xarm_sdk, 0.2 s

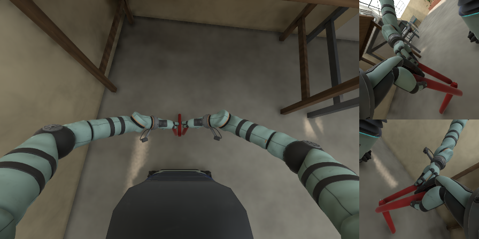R 465 -42 273, 9 30 -95, 0 95 30, 16, tips 13 26 104, 18 54 105, 3 55 105. L 460 37 266, 7 -28 -96, -5 96 -28, 13, tips 11 -26 103, 18 -48 105, 4 -55 106. Base. Head 0 46. Camera 326 0 1014, 23 0 -97, 0 -100 0
right.set_servo_cartesian([465.3, -41.7, 273.5, 162.5, 4.9, 178.5])
right.set_gripper_position(172)
right.move_thumb(12.7, 25.6, 104.3)
right.move_index(17.7, 53.9, 104.8)
right.move_middle(3.5, 55.3, 105.0)
left.set_servo_cartesian([460.3, 36.6, 265.5, -163.5, 3.2, -176.3])
left.set_gripper_position(138)
left.move_thumb(11.1, -25.8, 103.3)
left.move_index(17.7, -48.3, 104.5)
left.move_middle(3.6, -54.8, 105.5)
base.move(0.0, 0.0, 0.0)
head.move(0.0, 45.8)

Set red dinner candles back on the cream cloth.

right.set_servo_cartesian([470.7, -41.6, 277.5, 162.0, 3.8, 178.4])
right.set_gripper_position(17)
right.move_thumb(14.8, 41.7, 99.3)
right.move_index(16.9, 43.0, 100.8)
right.move_middle(4.0, 47.3, 101.4)
left.set_servo_cartesian([465.8, 36.4, 269.6, -163.2, 2.6, -176.3])
left.set_gripper_position(3)
left.move_thumb(13.8, -46.8, 95.3)
left.move_index(17.0, -41.1, 101.7)
left.move_middle(4.2, -37.9, 97.0)
base.move(-0.1, -0.1, 0.0)
